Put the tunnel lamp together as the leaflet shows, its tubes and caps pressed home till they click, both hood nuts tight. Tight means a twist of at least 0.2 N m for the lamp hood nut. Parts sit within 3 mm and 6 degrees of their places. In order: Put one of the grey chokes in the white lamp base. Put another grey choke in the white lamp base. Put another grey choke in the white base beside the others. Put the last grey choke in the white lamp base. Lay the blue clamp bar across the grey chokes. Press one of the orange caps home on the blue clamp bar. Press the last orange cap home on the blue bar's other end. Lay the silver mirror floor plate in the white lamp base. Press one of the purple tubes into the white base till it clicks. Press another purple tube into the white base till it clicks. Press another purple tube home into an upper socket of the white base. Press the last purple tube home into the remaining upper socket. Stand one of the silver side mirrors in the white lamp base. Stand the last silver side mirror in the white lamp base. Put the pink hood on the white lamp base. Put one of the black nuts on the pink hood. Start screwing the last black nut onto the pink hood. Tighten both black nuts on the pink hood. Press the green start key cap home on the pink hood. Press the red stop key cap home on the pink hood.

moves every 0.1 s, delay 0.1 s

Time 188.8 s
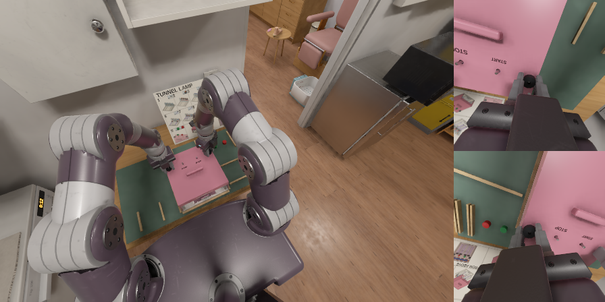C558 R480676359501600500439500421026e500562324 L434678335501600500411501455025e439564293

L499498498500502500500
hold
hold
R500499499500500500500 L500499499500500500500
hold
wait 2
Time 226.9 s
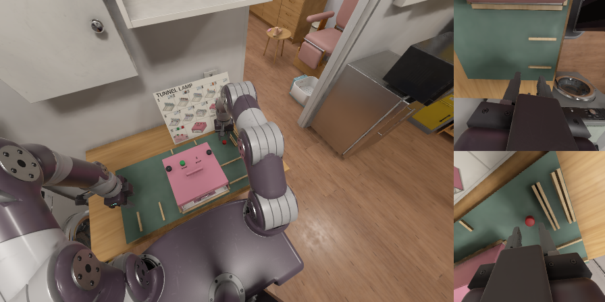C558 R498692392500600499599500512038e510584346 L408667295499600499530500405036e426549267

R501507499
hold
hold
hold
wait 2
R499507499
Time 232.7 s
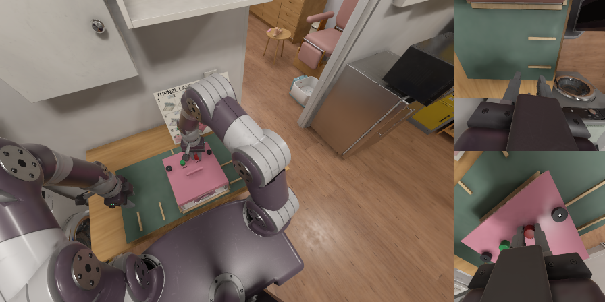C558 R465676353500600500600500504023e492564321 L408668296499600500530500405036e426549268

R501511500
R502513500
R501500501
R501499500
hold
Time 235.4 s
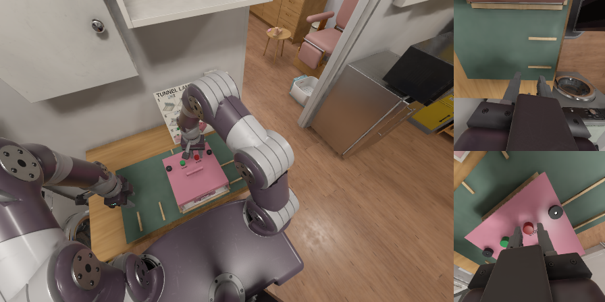C558 R467671352499600500600501504033e494561319 L408668295499600499530500405036e426549267

R543485502
R550487503
R554488503
R553488503500500499500
R548489502
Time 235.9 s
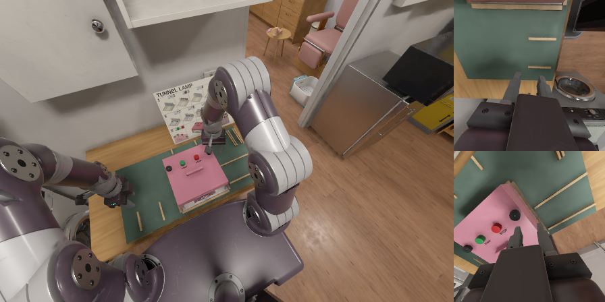C558 R491664354500600500600500504033e508552317 L408667296499600499530500405036e426549267

R542491501
R530493500
R518496500
R508498500
R503499499
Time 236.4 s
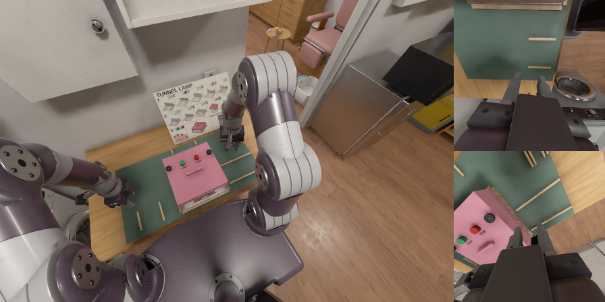C558 R507661354500600500600500505033e518548315 L408667296499600499530500405036e426549267

R501499499501500499500
hold
hold
hold
hold
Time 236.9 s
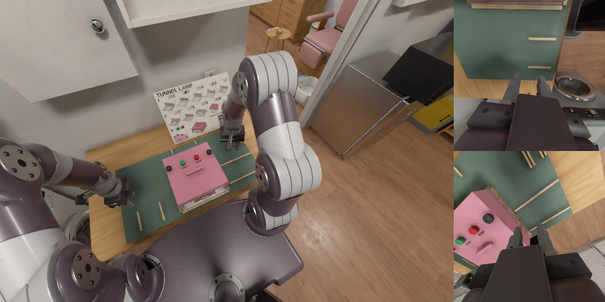C558 R507661354501600501600499505033e518548314 L408667296499600499530500405036e426549267

hold
hold
hold
hold
hold
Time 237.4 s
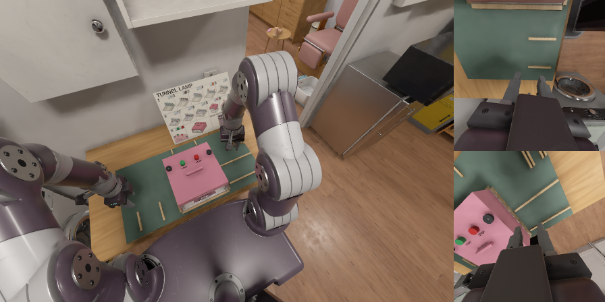C558 R507661354501600501600499505033e518548314 L408667296499600499530500405036e426549267

hold
hold
hold
hold
hold
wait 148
done
